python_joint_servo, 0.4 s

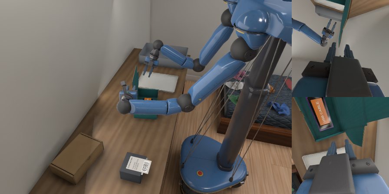R joints -1 16 104 17 -102 -83, 573 -143 187, 29 30 -91, 96 -3 29, 30. L joints 17 32 66 79 -103 97, 615 156 271, 8 -98 -21, 100 9 -3, 29. Torso joints 717. Base. Camera 354 1120 1004, 14 -77 -63, -98 -18 1
right.servo_j([-0.016, 0.282, 1.813, 0.302, -1.778, -1.455])
right.gripper.move(0.030)
left.servo_j([0.295, 0.552, 1.150, 1.387, -1.806, 1.693])
left.gripper.move(0.029)
torso.move(0.717)
base.move(0.000, 0.000, 0.000)

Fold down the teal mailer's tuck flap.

right.servo_j([0.070, 0.577, 1.435, 0.437, -1.887, -1.411])
left.servo_j([0.296, 0.549, 1.157, 1.388, -1.807, 1.696])
